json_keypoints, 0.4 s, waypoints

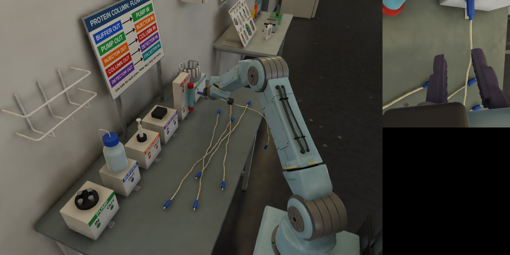R 562 -540 97, 51 -52 -69, 13 -75 65, 27. Base. Camera 192 492 821, 31 -70 -64, -92 -39 -2
{"arm": {"points": [501.5, -478.2, 179.7, 559.3, -522.5, 81.5, 565.2, -557.7, 112.0]}, "base": [0.0, 0.0, 0.000]}

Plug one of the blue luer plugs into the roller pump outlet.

{"arm": {"points": [466.7, -372.1, 192.1, 526.9, -381.3, 86.0, 546.1, -416.5, 110.4]}}
